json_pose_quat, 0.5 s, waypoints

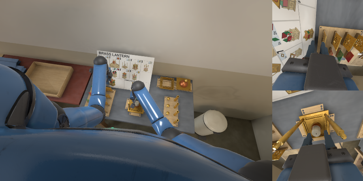R 412 91 93, 0 0 -100, 8 -100 0, 44. L 500 344 129, 0 -1 -100, -100 0 0, 22. Base. Camera 91 17 932, 43 11 -89, 26 -97 0
{"right": {"position": [0.412, 0.091, 0.093], "rotation": [0.001, -0.999, -0.041, 0.000], "gripper": 0.044}, "left": {"position": [0.500, 0.344, 0.129], "rotation": [0.002, 0.708, -0.706, 0.002], "gripper": 0.022}, "base": [0.000, 0.000, 0.000]}

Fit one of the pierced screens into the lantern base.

{"right": {"position": [0.415, -0.007, 0.133], "rotation": [-0.002, -0.998, 0.067, 0.002], "gripper": 0.034}, "left": {"rotation": [0.000, 0.708, -0.706, -0.001]}}
